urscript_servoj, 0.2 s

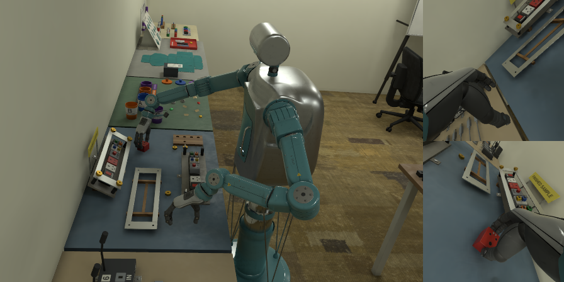R joints 62 36 -71 40 112 -54 -76, 574 -312 32, 0 0 -100, 49 87 0, 39, tips 15 19 124, 23 73 125, 6 73 125. L joints -16 67 0 129 35 -58 43, 381 359 122, 0 0 -100, -100 1 0, 73, tips 15 -3 124, 21 -91 126, 4 -91 125. Torso joints 348. Base. Camera 440 1380 1023, -11 -87 -49, -99 7 9
servoj([1.0893, 0.6274, -1.2339, 0.7047, 1.9550, -0.9489, -1.3338]) # right
rq_move(152) # right
set_thumb([0.015, 0.019, 0.124]) # right
set_index([0.023, 0.073, 0.125]) # right
set_middle([0.006, 0.073, 0.125]) # right
servoj([-0.2769, 1.1626, -0.0029, 2.2583, 0.6056, -1.0105, 0.7455]) # left
rq_move(62) # left
set_thumb([0.015, -0.003, 0.124]) # left
set_index([0.021, -0.091, 0.126]) # left
set_middle([0.004, -0.091, 0.125]) # left
set_torso([0.348])
set_base([0.000, 0.000, 0.0000])

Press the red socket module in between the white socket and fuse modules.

rq_move(191) # right
set_thumb([0.018, 0.051, 0.114]) # right
set_index([0.022, 0.057, 0.121]) # right
set_middle([0.005, 0.056, 0.120]) # right
set_thumb([0.016, -0.003, 0.124]) # left
set_middle([0.004, -0.090, 0.125]) # left
